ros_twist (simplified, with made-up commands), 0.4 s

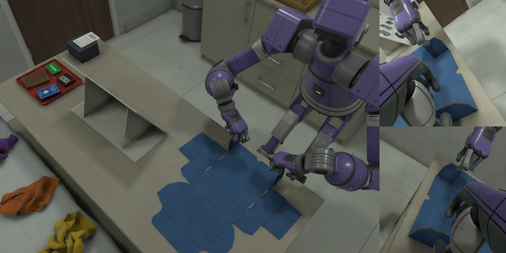R 409 -109 73, 0 0 -100, 9 100 0, 25, tips 16 19 106, 16 75 108, 6 44 77, -10 40 66. L 409 111 73, 0 0 -100, -9 100 0, 24, tips 17 -19 106, 16 -74 108, 6 -43 77, -10 -40 66. Base. Camera 1121 340 1121, -45 -45 -77, -73 69 3

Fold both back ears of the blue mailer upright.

right_twist: {linear: {x: -0.001, y: 0.000, z: 0.040}, angular: {x: 0.00, y: 0.00, z: 0.00}}
right_gripper: {position: 0.026}
right_thumb: {thumb_x: 0.000, thumb_y: 0.000, thumb_z: 0.000}
right_index: {index_x: 0.000, index_y: 0.000, index_z: 0.000}
right_middle: {middle_x: 0.000, middle_y: 0.000, middle_z: -0.003}
right_ring: {ring_x: 0.000, ring_y: 0.000, ring_z: 0.000}
left_twist: {linear: {x: -0.001, y: 0.000, z: 0.037}, angular: {x: 0.00, y: 0.00, z: 0.00}}
left_gripper: {position: 0.025}
left_thumb: {thumb_x: 0.000, thumb_y: 0.000, thumb_z: 0.000}
left_index: {index_x: 0.000, index_y: 0.000, index_z: 0.000}
left_middle: {middle_x: 0.000, middle_y: 0.000, middle_z: 0.000}
left_ring: {ring_x: 0.000, ring_y: 0.000, ring_z: 0.000}
cmd_vel: {linear: {x: 0.000, y: 0.000}, angular: {z: 0.000}}
